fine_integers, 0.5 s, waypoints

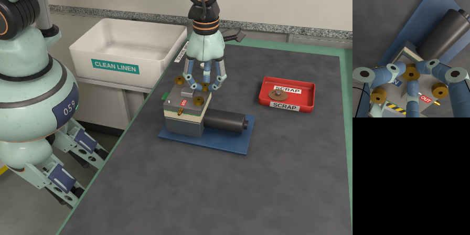R 490 -16 135, 0 0 -100, 3 -100 0, 19, tips 0 -17 146, 15 7 146, -14 11 146. Base. Camera 595 -674 603, -21 73 -66, 97 23 -6
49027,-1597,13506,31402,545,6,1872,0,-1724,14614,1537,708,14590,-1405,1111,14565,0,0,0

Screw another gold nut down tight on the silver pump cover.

48949,-1590,13450,27070,-16031,53,426,0,-134,13823,-571,15,13489,189,-511,13423,-16,-2,1
